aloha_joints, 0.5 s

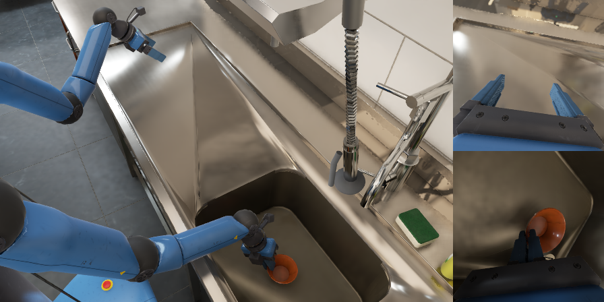R joints -2 21 53 -21 -61 151, 594 -265 78, 25 -30 -92, 59 -71 39, 8. L joints 41 26 96 26 -88 145, 594 529 397, 67 0 -74, -2 -100 -1, 94. Torso joints 716. Camera 250 -597 1155, 32 57 -76, 87 -50 0
[0.714, 0.453, 1.681, 0.460, -1.536, 2.531, 1.00, -0.039, 0.360, 0.926, -0.362, -1.058, 2.632, 0.09, 0.716]

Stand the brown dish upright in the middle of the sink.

[0.714, 0.453, 1.681, 0.461, -1.536, 2.531, 1.00, -0.040, 0.452, 0.641, -0.413, -0.875, 2.720, 0.00, 0.716]
